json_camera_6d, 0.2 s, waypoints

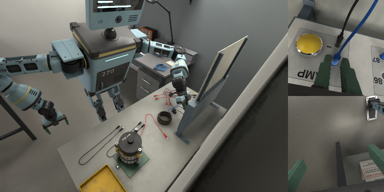R -613 226 947, -8 73 67, 72 -43 55, 110. L 301 99 916, 35 91 21, 71 -41 58, 17. Base. Camera 1563, 9 -75 -66
{"right": {"position": [-0.613, 0.226, 0.947], "rotation": [-0.691, -0.527, 0.495, 0.718, -0.428, 0.548], "gripper": 0.110}, "left": {"position": [0.301, 0.099, 0.916], "rotation": [-0.612, 0.052, 0.789, 0.709, -0.406, 0.577], "gripper": 0.017}, "base": [0.000, 0.000, 0.000]}

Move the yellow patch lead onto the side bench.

{"right": {"position": [-0.613, 0.226, 0.947], "rotation": [-0.691, -0.527, 0.495, 0.719, -0.428, 0.548], "gripper": 0.110}, "left": {"position": [0.297, 0.082, 0.919], "rotation": [-0.613, 0.048, 0.789, 0.708, -0.411, 0.574], "gripper": 0.017}, "base": [0.000, 0.000, 0.000]}
